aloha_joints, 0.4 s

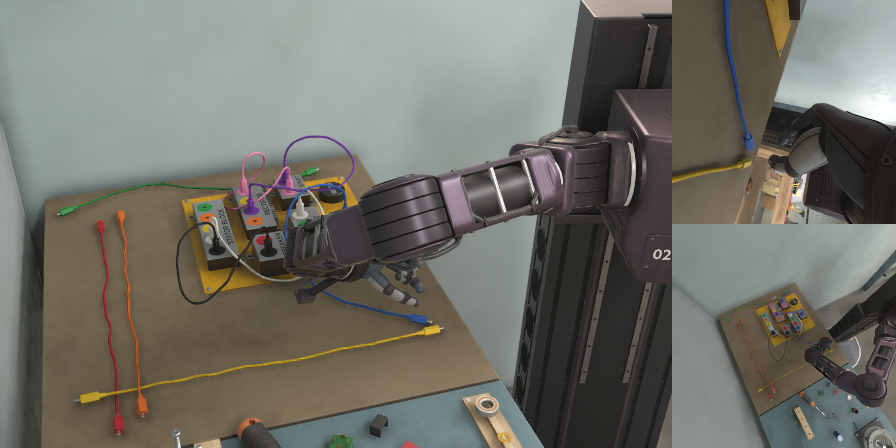R joints 109 45 113 112 -156 -73 61, 42 -358 51, 24 75 -61, -94 33 3, 9, tips 13 24 104, 13 54 105, 5 37 62, -8 34 55, -17 33 50. Torso joints 571. Base. Camera 1040 -476 829, -84 0 -55, 1 100 -1
[1.895, 0.779, 1.974, 1.957, -2.724, -1.280, 1.072, 0.11, 0.013, 0.024, 0.104, 0.013, 0.054, 0.105, 0.005, 0.037, 0.062, -0.008, 0.034, 0.055, -0.017, 0.033, 0.050, 0.571, 0.000, 0.000, 0.000]

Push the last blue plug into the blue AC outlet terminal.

[1.863, 0.809, 2.029, 1.933, -2.703, -1.268, 1.097, 0.10, 0.013, 0.024, 0.104, 0.013, 0.054, 0.105, 0.005, 0.037, 0.062, -0.008, 0.034, 0.055, -0.018, 0.033, 0.051, 0.571, 0.000, 0.000, 0.000]
